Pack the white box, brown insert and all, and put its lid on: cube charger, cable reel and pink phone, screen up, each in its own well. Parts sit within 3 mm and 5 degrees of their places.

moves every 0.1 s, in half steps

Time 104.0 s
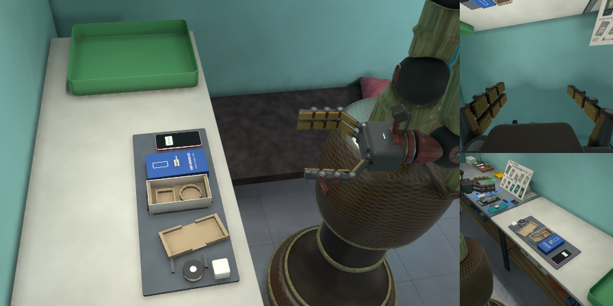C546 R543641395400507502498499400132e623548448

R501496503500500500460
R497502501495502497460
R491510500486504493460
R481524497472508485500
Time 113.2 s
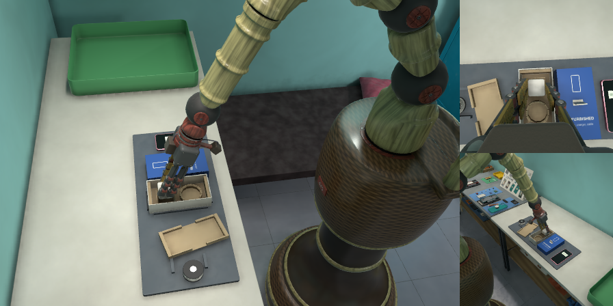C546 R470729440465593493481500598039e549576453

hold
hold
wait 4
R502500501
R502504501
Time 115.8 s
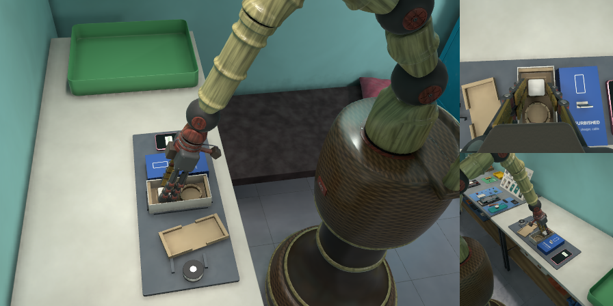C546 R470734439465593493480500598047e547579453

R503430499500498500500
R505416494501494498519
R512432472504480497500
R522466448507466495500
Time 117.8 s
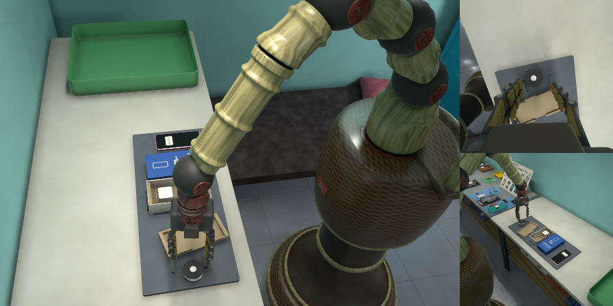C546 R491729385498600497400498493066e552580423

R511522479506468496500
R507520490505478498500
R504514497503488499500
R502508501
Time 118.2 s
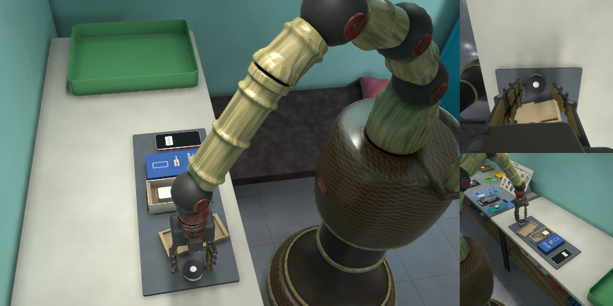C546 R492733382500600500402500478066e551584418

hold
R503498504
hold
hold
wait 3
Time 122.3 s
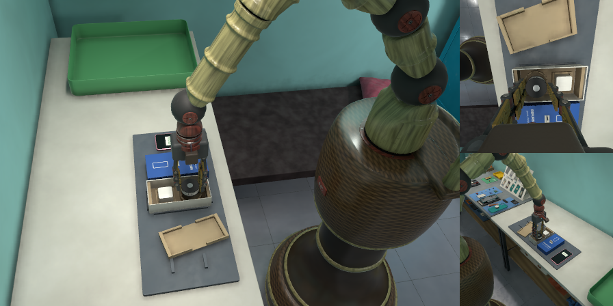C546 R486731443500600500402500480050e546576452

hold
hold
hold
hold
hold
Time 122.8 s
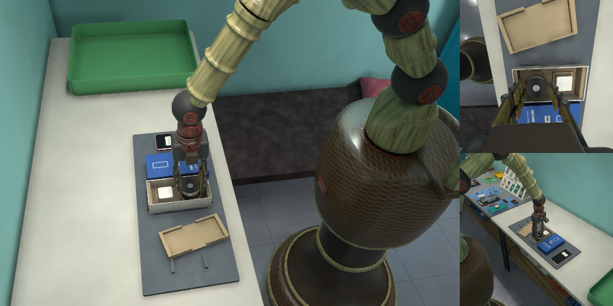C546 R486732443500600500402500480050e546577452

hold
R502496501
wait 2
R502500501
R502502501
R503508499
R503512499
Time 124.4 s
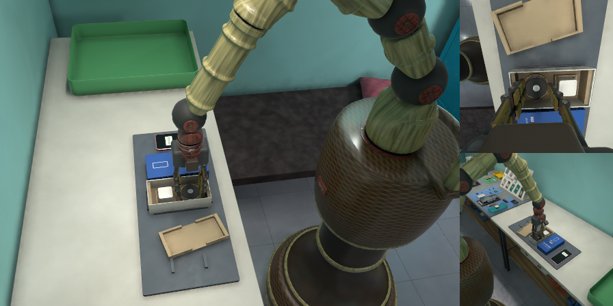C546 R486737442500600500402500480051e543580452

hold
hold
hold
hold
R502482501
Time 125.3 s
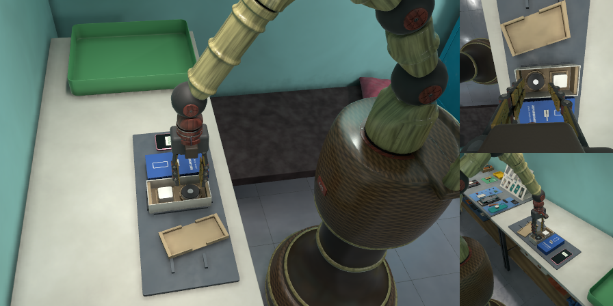C546 R486723441499600500401499484055e550572452

R498474456498538499500
R495500448498546499500
R495504448496548498500
R497506449496548498500
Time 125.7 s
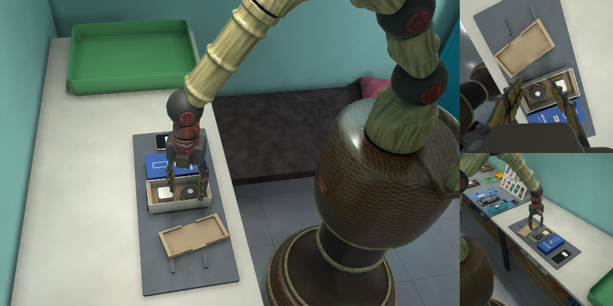C546 R485722431500600499401500514065e551572448

R498506452496548500500
R500508453496548500500
R497510453496546498500
R497514453497546496500
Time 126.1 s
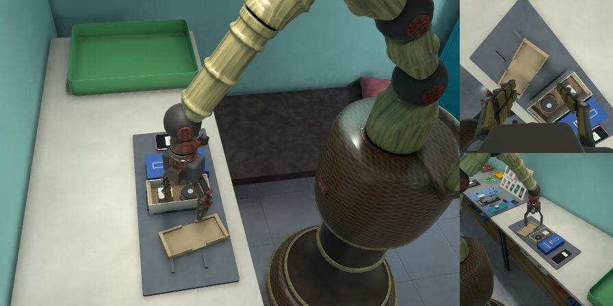C546 R484725420500600497412502548094e549575442

R496514455496548498500
R498516456496548498500
R499518459496546498500
R498522465497544496500
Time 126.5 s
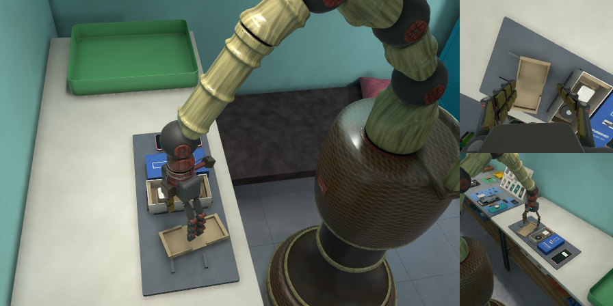C546 R483730409501600495438505578094e547580437

R499524472497542496500
R500522482498532499500
R500518491498522499500
R501512498498512499500
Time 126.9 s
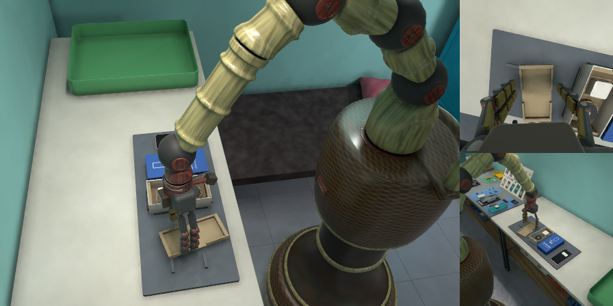C546 R483735405501600494457506590094e544584434

R504508502
R504504502
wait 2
R501496503
hold
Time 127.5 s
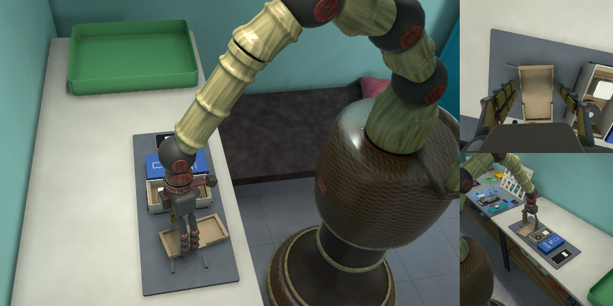C546 R483736405501600493457507590094e544585433

hold
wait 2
R501500503
R501506503
R501510503
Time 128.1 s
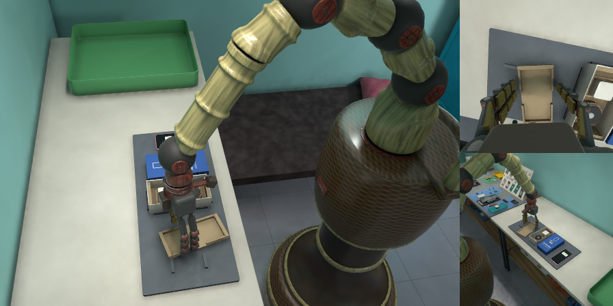C546 R483738405502600493457507590094e543586433

R502510501499502502500
R502506501
R502502501
Re484508496
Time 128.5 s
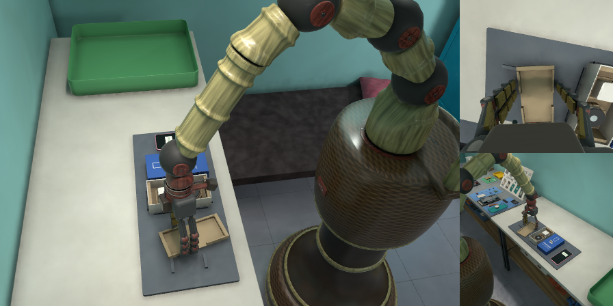C546 R483739405501600493458507591094e543587433

hold
hold
R501496503500500500485
hold
hold
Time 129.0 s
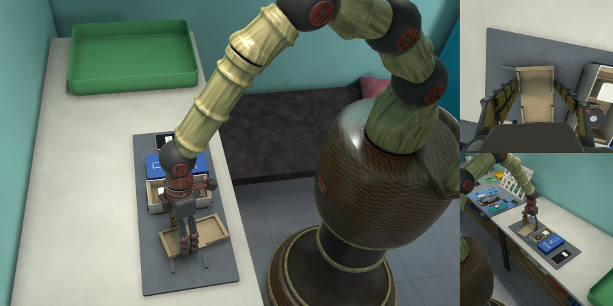C546 R483739405501600493458507591094e542587433

hold
hold
hold
hold
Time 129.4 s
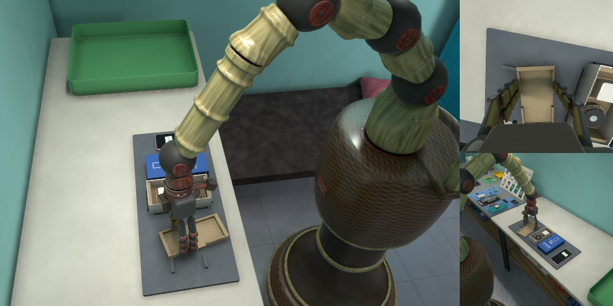C546 R483739405501600493458507591082e542587433

hold
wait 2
R504482502
R502464505
R494438520500502500500
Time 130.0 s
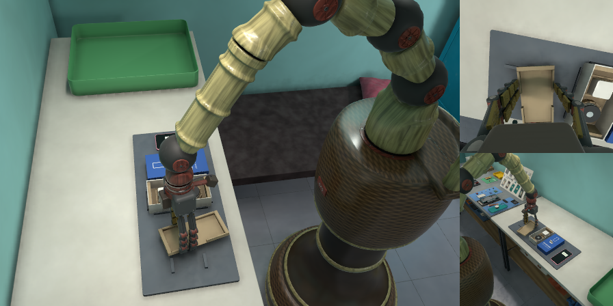C546 R483735406501600493458507591082e544584434

R486424540503506499500
R476430564503510499500
R471448582504514500500
R467468591504516500500
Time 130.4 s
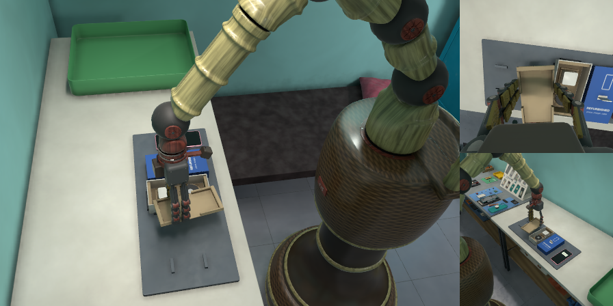C546 R478723418500600495464505593082e547577442

R466482593506518501500
R469502587507518499500
R474516577507516499500
R482528553504512500500
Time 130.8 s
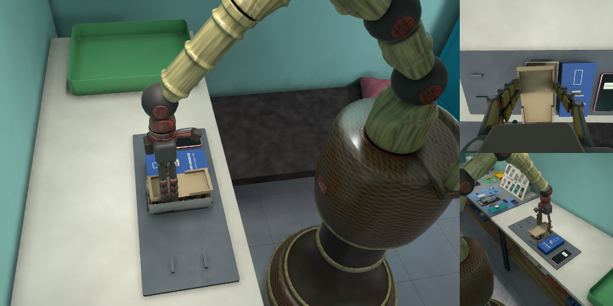C546 R470723437501600499478501597082e543578450

R493532528504508502500
R500526509
R502512501
R502504501
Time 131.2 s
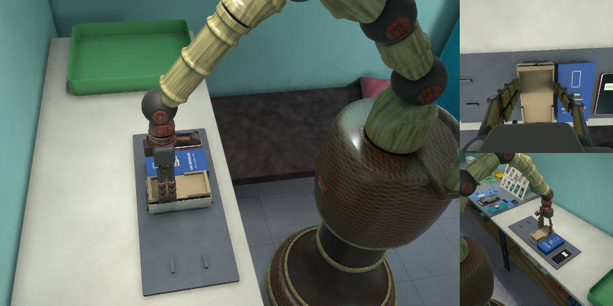C546 R470729439500600500480500598082e540582451

R502498501
hold
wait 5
R502498501
R502502501
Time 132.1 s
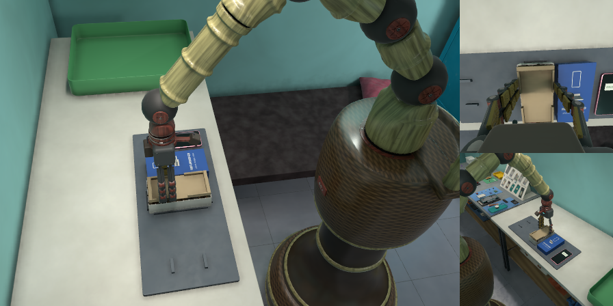C546 R470729439500600500480500598082e540582451

R502506501499502502500
R502508501
R502508501
R501506503
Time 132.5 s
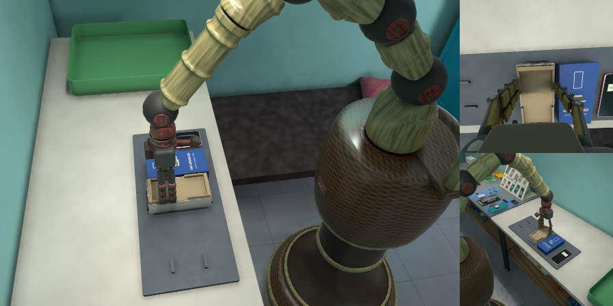C546 R470731439500600500481500598082e539583451

R502504501500500500510
R502500501500500500508
hold
hold
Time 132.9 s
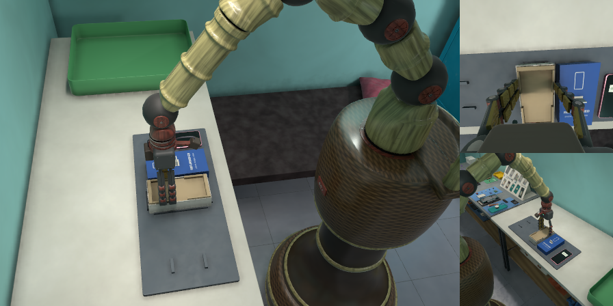C546 R470732439500600500481500598085e539584451

hold
hold
hold
hold
R503480504
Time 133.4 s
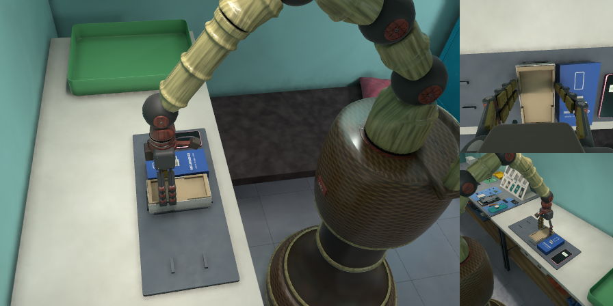C546 R470732439500600500481500598090e539584451

R503464513500500500492
R502454544
R507458578
R508468603
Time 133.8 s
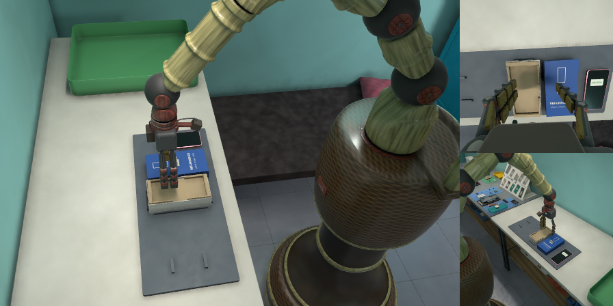C546 R470724448499600500481500598090e543579456

R509484613
R509496615
R507506614
R508516612
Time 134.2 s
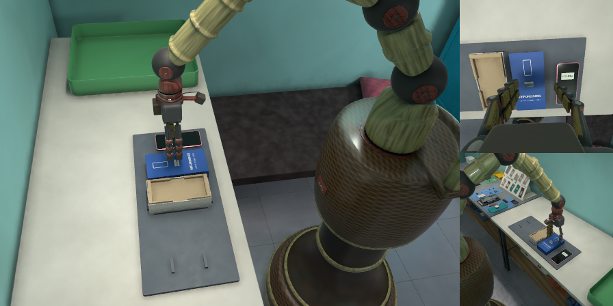C546 R471724475500600499481501598082e544577469

R510524608
R510534599
R508540585
R507544556
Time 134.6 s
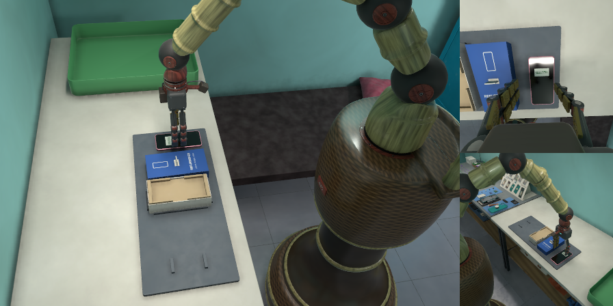C546 R473732496500600499481501598082e541583482

R503540529
R504528509
R504512500
R503502499
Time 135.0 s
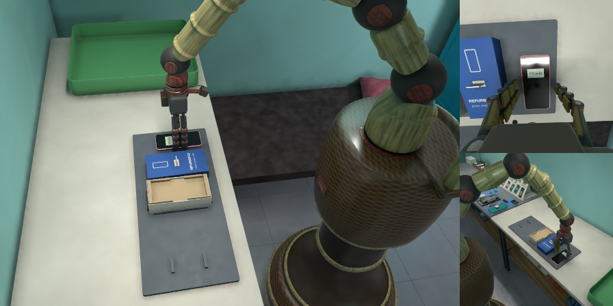C546 R473737498500600500481500598082e538587484

R503498499500500500500
hold
hold
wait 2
R502496496
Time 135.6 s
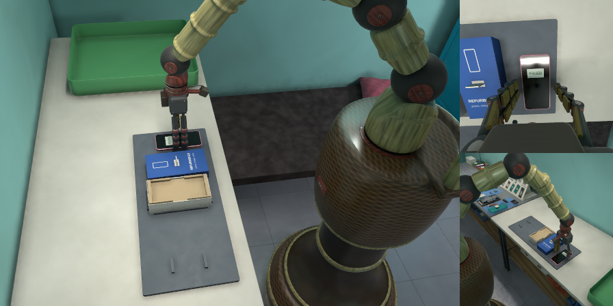C546 R473738498500600500481500598082e538587484

R501496494
hold
hold
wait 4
R503502499
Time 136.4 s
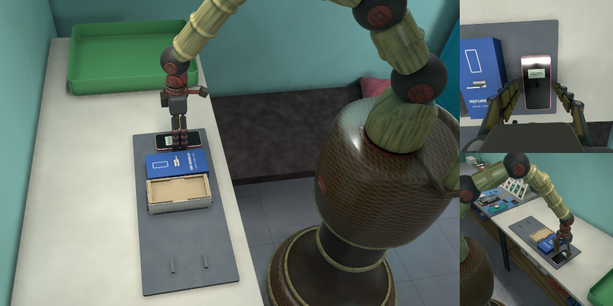C546 R473738498500600500481500598082e538587484

R502506501
R502510501
R500510500
R501508498
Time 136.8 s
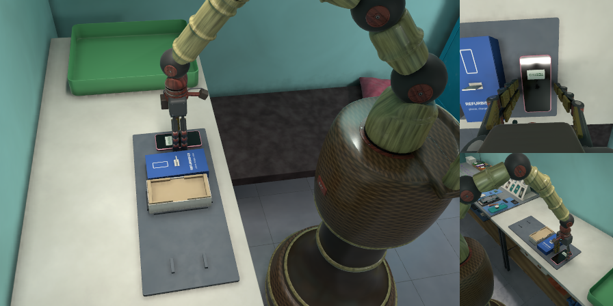C546 R473740498500600500481500598082e537589484

hold
R503498499
R503496499500498500482
hold
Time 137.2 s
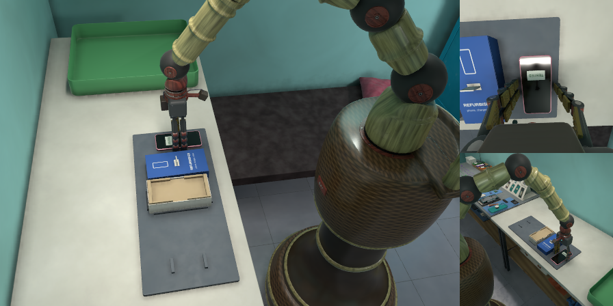C546 R472741498500600500480500598082e537590484

hold
hold
hold
hold
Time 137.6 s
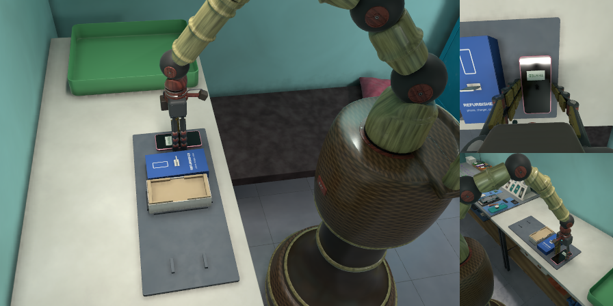C546 R472741498500600500480500598071e537590484

hold
hold
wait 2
R503480499
R503460495
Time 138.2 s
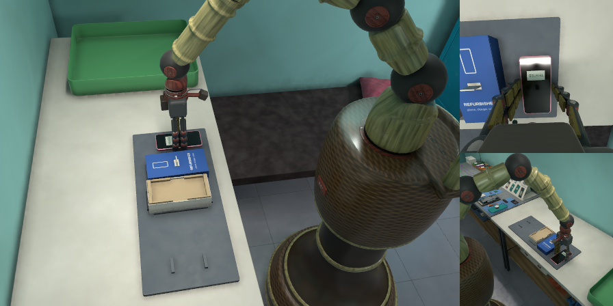C546 R473740498500600500480500598070e537589484

R503434472
R506420445
R509424417
R510438397
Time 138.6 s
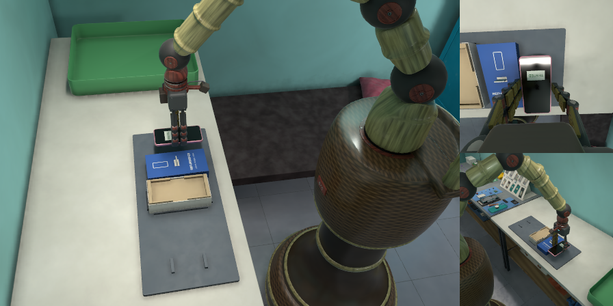C546 R473727490499600500480500598070e544579477

R510456388
R510468384
R511482382
R513490383
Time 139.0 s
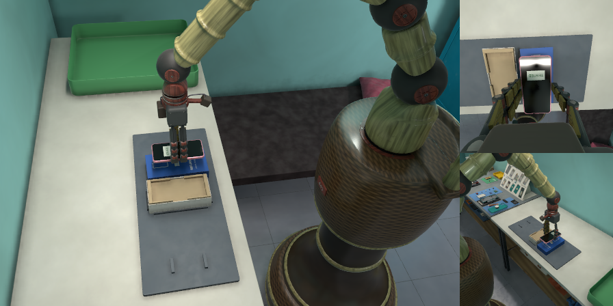C546 R476719463500600500480500598070e548573464

R514506390
R511518404500500500500
R507532434
R505536464
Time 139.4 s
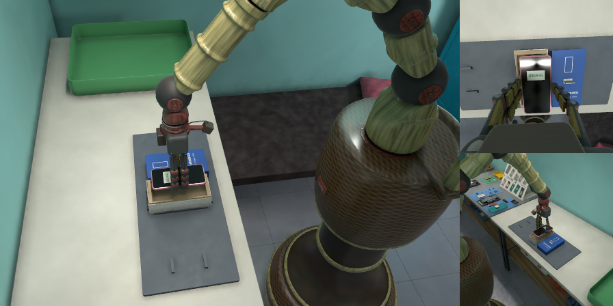C546 R478723442500600501480499598070e547575453

R504528488
R501512498
R501502503
hold
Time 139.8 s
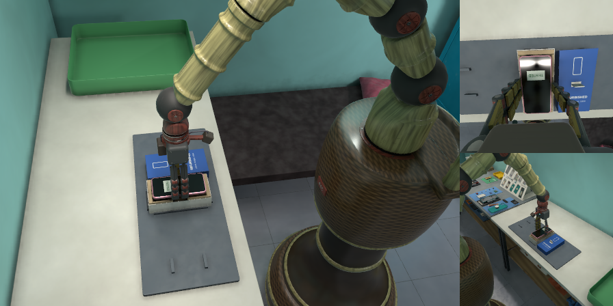C546 R478728441500600501480499598070e545578451

hold
R502496501
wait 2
R503496504
hold
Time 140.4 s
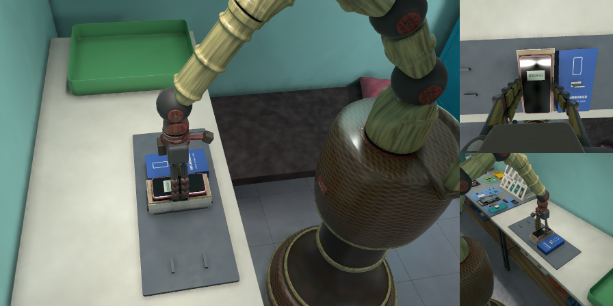C546 R478728441500600501480499598070e545578452

hold
R501496503
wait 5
R502498501
R502500501
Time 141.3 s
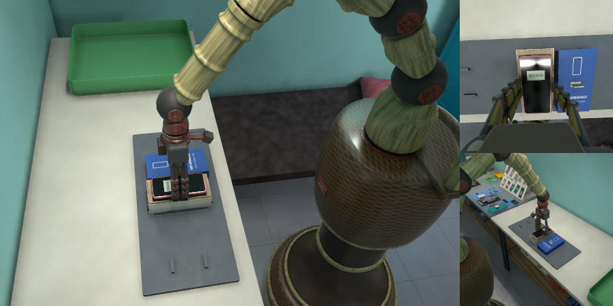C546 R478728441500600501480499598070e545578452

R502504501498500499500
R501506503
R501506503
R502502501499500502500
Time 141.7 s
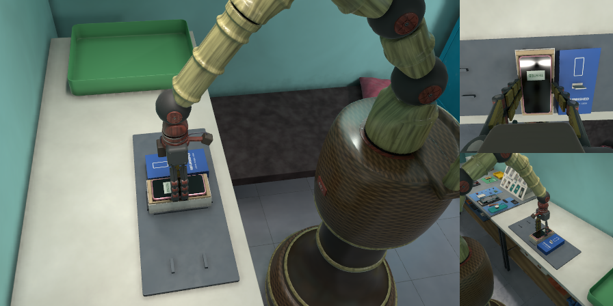C546 R478730441501600500480500598070e544580452

R504500502
R504498502500500500510
R502498501500500500507
hold
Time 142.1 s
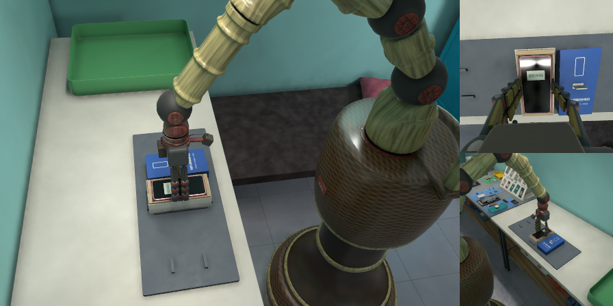C546 R478731441500600500480500598073e544580452

hold
hold
hold
hold
hold
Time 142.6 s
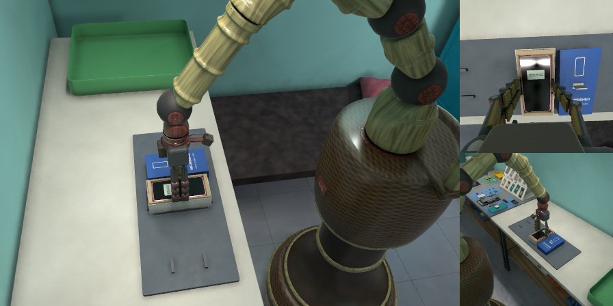C546 R478731441500600500480500598078e544580452

R502486505500506500500
R501476512500512500460
R498472521500526500460
R498476530500542500460
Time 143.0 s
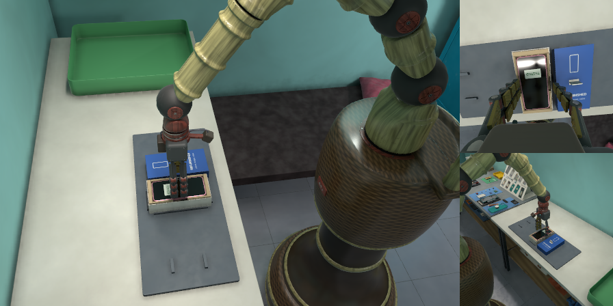C546 R478727443500600500490500600078e545578453

R497482537500552500500
R496486538500554500500
R496488538500554500460
R495488536500554500460
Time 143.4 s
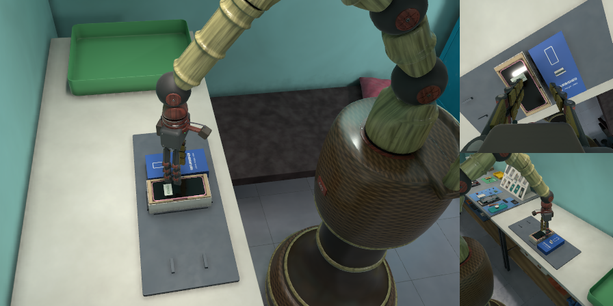C546 R477725450500600499525501597063e546576458

R498490535500554500468
R498492535502554501500
R498494535503554499500
R496494534500554500500
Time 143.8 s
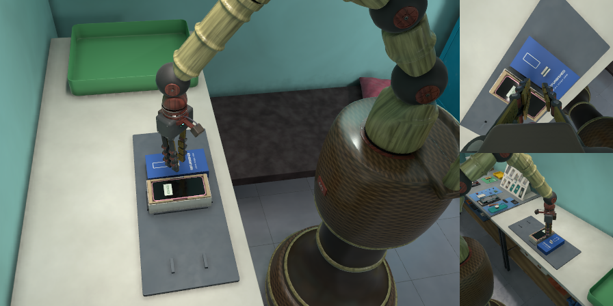C546 R476723458500600500565500576026e546576462

R497496532500556500500
R500498531500554500500
R500500527502552501500
R500502522502548501500
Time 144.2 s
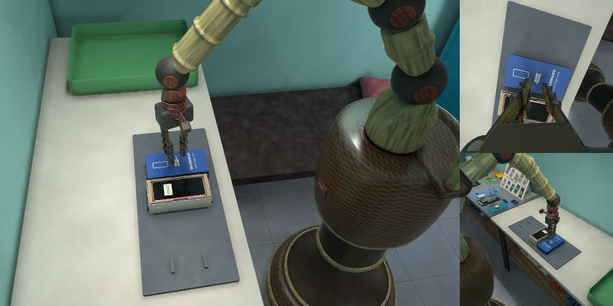C546 R475723465500600500590500543026e545576465

R502504514500538500500
R501504507500528500500
R501506503500516500500
R502506501
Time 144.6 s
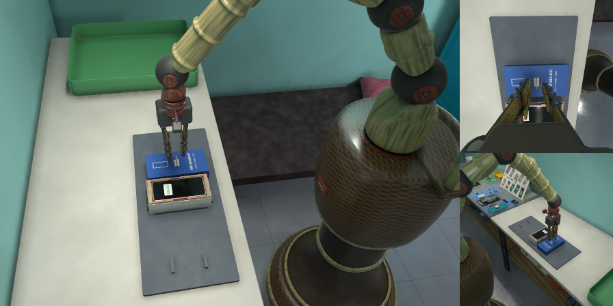C546 R474725467500600500597500522026e544578466

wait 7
R503498499
hold
hold
R501496498
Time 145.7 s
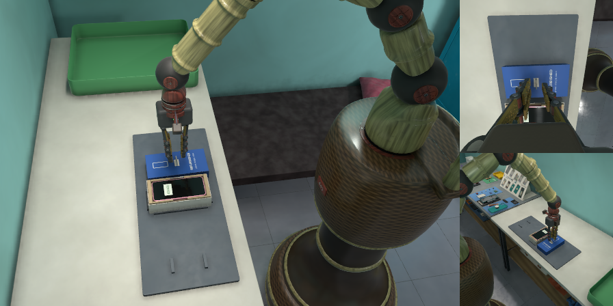C546 R474726467500600500597500522026e544578466

hold
hold
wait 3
R504506502
R504518502500502500500
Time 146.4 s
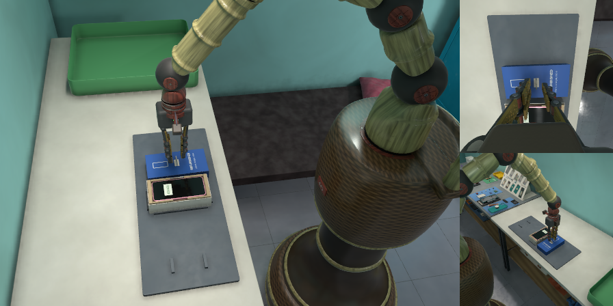C546 R474727467500600500597500522026e544578466

R502526501
R500526500
R502518501
R504508500
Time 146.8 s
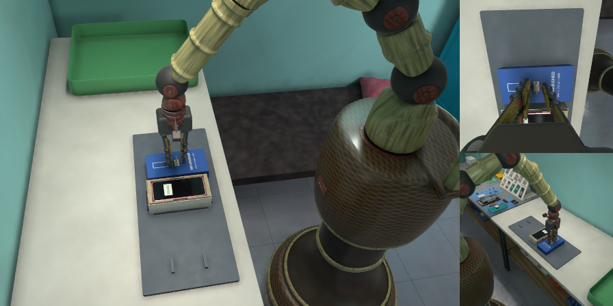C546 R474732467500600500598500522026e541582467

hold
hold
R502496501499500502474
hold
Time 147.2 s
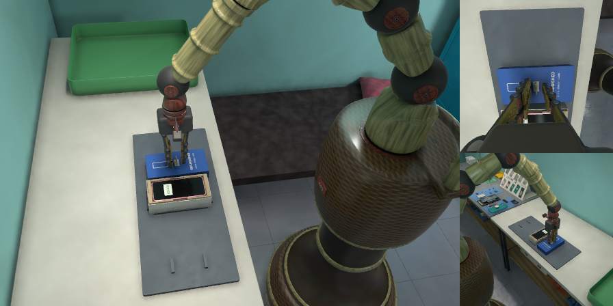C546 R474733467499600499598501522026e541582467

R502498501500500500500
hold
hold
hold
